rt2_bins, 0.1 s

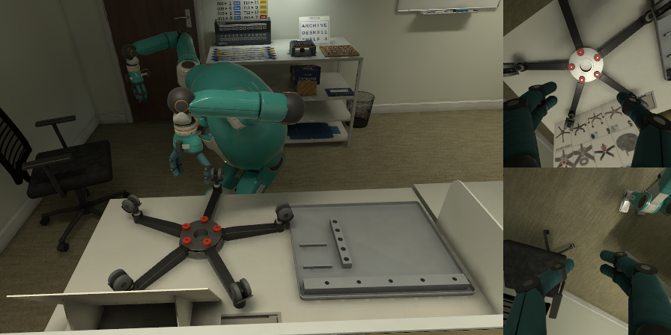R 282 -473 192, 1 0 -100, -18 98 0, 38, tips 0 -28 146, 12 27 147, -12 27 146. L 369 449 288, 1 0 -100, -50 87 0, 89, tips 0 53 146, 12 -52 147, -12 -53 147. Base. Camera 630 1251 872, -41 -71 -56, -85 52 -3

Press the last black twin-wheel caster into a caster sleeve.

0 128 128 128 128 128 128 178 128 128 128 128 128 128 128 128 128 128 128 128 128 128 128 74 128 128 128 128 128 128 128 128 128 128 128 128
